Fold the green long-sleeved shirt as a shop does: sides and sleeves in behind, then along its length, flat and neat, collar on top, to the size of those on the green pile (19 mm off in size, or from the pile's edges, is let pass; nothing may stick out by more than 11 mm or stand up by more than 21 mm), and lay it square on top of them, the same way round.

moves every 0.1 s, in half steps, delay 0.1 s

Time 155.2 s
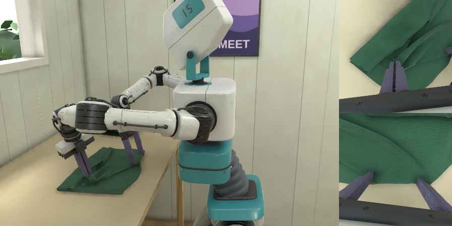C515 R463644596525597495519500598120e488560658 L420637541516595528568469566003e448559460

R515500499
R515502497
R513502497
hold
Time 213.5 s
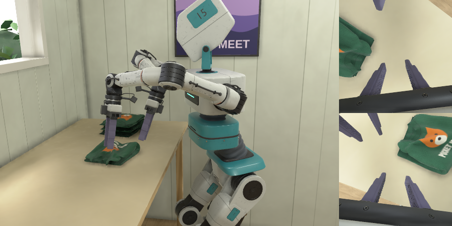C515 R469619586467591477503526597053e465540670 L437619565487597478536484408053e503542531

R499508465505474507500 L506508528495522495500e492496519
R499508467505476507500 L506508528495520497500
R500504482503484505500 L504502517
L501500504500504500500
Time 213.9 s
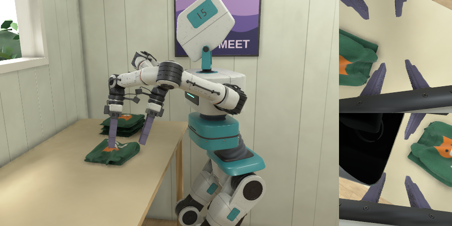C515 R469621579466591475483521596053e466542664 L439621571487596476521479404053e500542536

hold
hold
hold
B500500492
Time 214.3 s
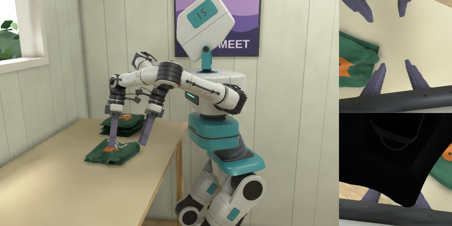C515 R469621578466591474480520596053e466542664 L439621572486596476519479404053e500542536

B500500479
L500500502 B500500464
L499500504 B500500452
R500500502 B500500442
